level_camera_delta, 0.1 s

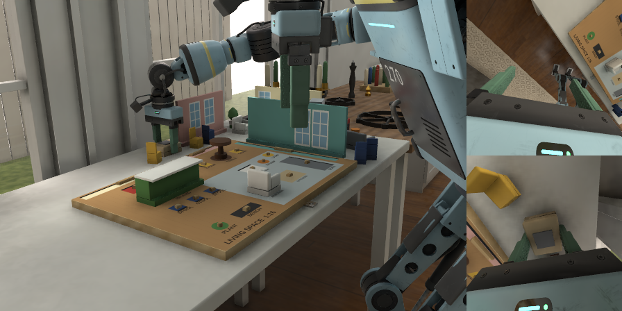R -205 375 1307, 0 100 1, -78 0 63, 55. L 75 124 600, 0 100 -1, 0 1 100, 110. Base. Camera 393, -1 30 95, 100 3 0

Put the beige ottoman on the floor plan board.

R511489490500500500490 L500500500 B500500500
